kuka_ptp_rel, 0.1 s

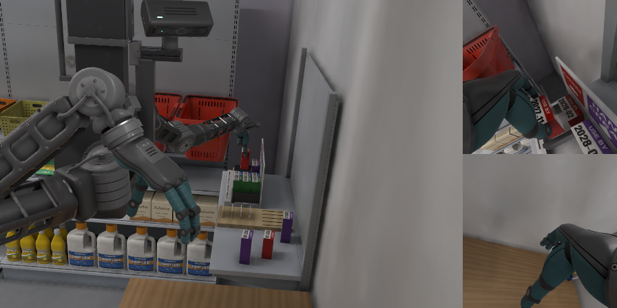R joints 94 136 -36 134 110 -99 32, 174 -491 564, 1 0 -100, 87 -49 1, 96, tips 15 -12 123, 21 106 124, 4 106 125, -13 107 122. L joints 31 46 21 46 3 -64 47, 479 834 148, 13 -3 -99, -12 -99 1, 32, tips 15 -14 124, 15 -77 125, 7 -45 63, -10 -43 56. Torso joints 475. Base. Camera 211 -1143 953, 9 92 -38, 99 -7 7

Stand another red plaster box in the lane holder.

L: PTP_REL {A1 0.45, A2 0.06, A3 -0.20, A4 -0.54, A5 -0.09, A6 0.23, A7 -0.06}
L: GRIP(16.4)
